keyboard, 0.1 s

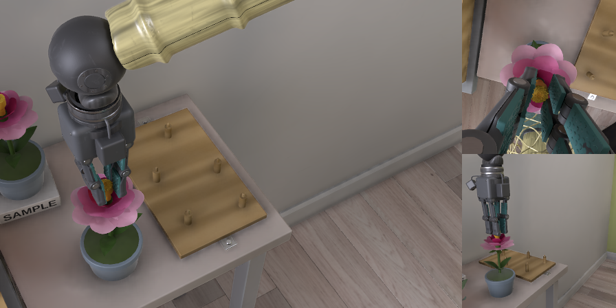R -120 747 555, 0 100 0, 85 0 52, 17. Camera 951, 6 77 63, 100 -7 0

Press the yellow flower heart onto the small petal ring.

> f3 x9
